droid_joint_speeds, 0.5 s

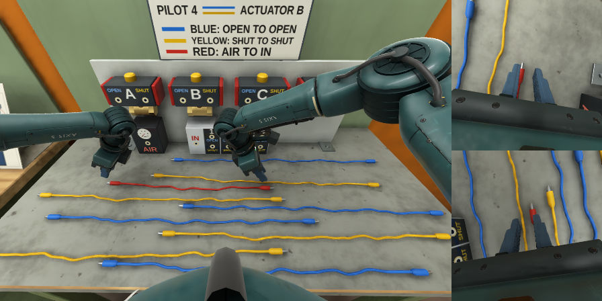R joints 104 3 -128 79 -79 86 -21, 483 -111 63, -1 -50 -87, -100 1 0, 23. L joints 95 47 -113 92 -110 92 -46, 497 367 64, 2 51 -86, 100 -7 -1, 23. Torso joints 358. Base. Head 0 42. Camera 113 0 492, 74 0 -67, 0 -100 0

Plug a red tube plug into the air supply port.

[-0.14, 0.09, 0.05, 0.06, -0.15, -0.01, 0.12, 0.79, -0.11, -0.05, -0.02, -0.02, -0.03, -0.06, 0.13, 0.79, 0.000, 0.000, 0.000, 0.000, 0.00, 0.00]
